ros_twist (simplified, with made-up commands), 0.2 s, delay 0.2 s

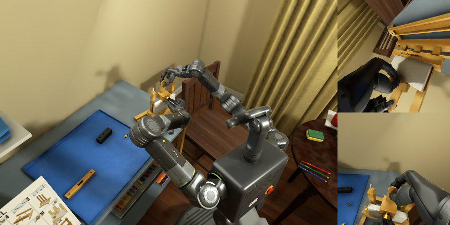R 654 0 298, 14 47 -87, 99 -2 15, 4, tips 14 36 124, 23 55 126, 7 56 125, -11 42 56, -22 42 51. L 597 0 215, 100 7 0, -6 83 56, 5, tips 20 -38 123, 23 -54 123, 7 -61 125, -10 -43 56, -22 -42 51. Base. Camera -172 621 1137, 54 -44 -72, -58 -81 7

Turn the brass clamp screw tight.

right_twist: {linear: {x: 0.001, y: 0.003, z: 0.000}, angular: {x: 0.00, y: 0.00, z: 0.00}}
right_gripper: {position: 0.000}
right_thumb: {thumb_x: 0.000, thumb_y: 0.000, thumb_z: 0.000}
right_index: {index_x: 0.000, index_y: 0.003, index_z: 0.005}
right_middle: {middle_x: 0.002, middle_y: 0.014, middle_z: 0.009}
right_ring: {ring_x: 0.000, ring_y: 0.000, ring_z: 0.000}
right_little: {little_x: 0.000, little_y: 0.000, little_z: 0.000}
left_twist: {linear: {x: 0.001, y: 0.003, z: 0.000}, angular: {x: 0.00, y: 0.00, z: 0.00}}
left_gripper: {position: 0.000}
left_thumb: {thumb_x: 0.000, thumb_y: 0.000, thumb_z: 0.000}
left_index: {index_x: 0.000, index_y: 0.000, index_z: 0.000}
left_middle: {middle_x: 0.000, middle_y: 0.000, middle_z: 0.000}
left_ring: {ring_x: 0.000, ring_y: 0.000, ring_z: 0.000}
left_little: {little_x: 0.000, little_y: 0.000, little_z: 0.000}
cmd_vel: {linear: {x: 0.000, y: 0.000}, angular: {z: 0.00}}
